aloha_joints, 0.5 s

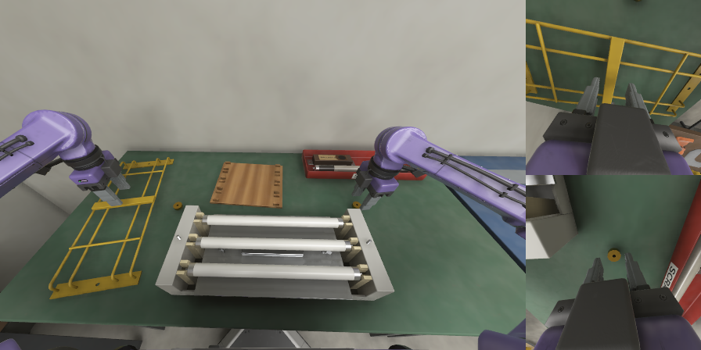R joints 106 70 83 112 -44 -116 -16, 460 -305 42, 1 0 -100, 99 12 1, 42. L joints 125 80 68 104 -37 -125 -13, 453 418 81, 0 0 -100, -99 -15 0, 50. Torso joints 626. Base. Head 0 46. Camera 131 0 489, 70 0 -72, 0 -100 0
[2.183, 1.388, 1.183, 1.818, -0.647, -2.181, -0.236, 0.53, 1.842, 1.223, 1.447, 1.962, -0.761, -2.028, -0.273, 0.44, 0.626, 0.000, 0.000, 0.000, -0.001, 0.799]

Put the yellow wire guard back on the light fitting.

[2.155, 1.408, 1.169, 1.809, -0.712, -2.131, -0.297, 0.53, 1.842, 1.222, 1.447, 1.961, -0.761, -2.029, -0.272, 0.44, 0.626, 0.000, 0.000, 0.000, -0.003, 0.800]
